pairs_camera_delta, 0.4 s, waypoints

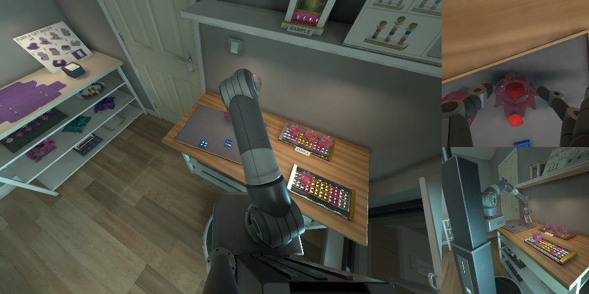R 169 -193 1030, 0 52 85, 71 60 -37, 80, tips 0 -53 176, 30 125 157, 0 51 178, -30 124 157. Camera 824, 0 -53 -85

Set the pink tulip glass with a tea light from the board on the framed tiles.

position x=+0 y=+2 z=+3 grip=-2 thumb thumb_x=+0 thumb_y=+2 thumb_z=+0 index index_x=+0 index_y=+0 index_z=+0 middle middle_x=+0 middle_y=-2 middle_z=+0 ring ring_x=+0 ring_y=+0 ring_z=+0
